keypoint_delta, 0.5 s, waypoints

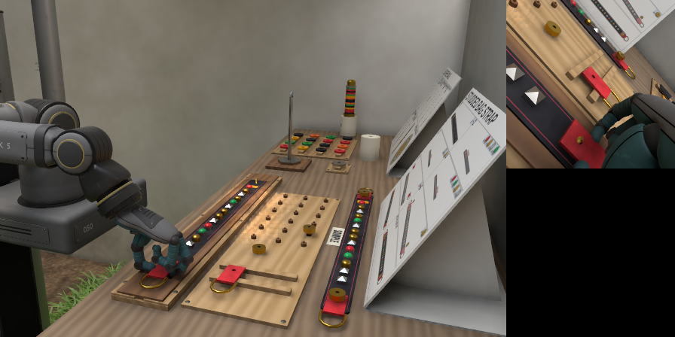R -132 346 602, 0 100 0, 96 0 -28, 13, tips 14 21 90, 15 56 91, 6 38 53. Base. Camera 1140, 0 28 96, 100 -1 0

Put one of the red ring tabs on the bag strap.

R499500500496500501505500499t499498500i500502500m500500500 B500500500
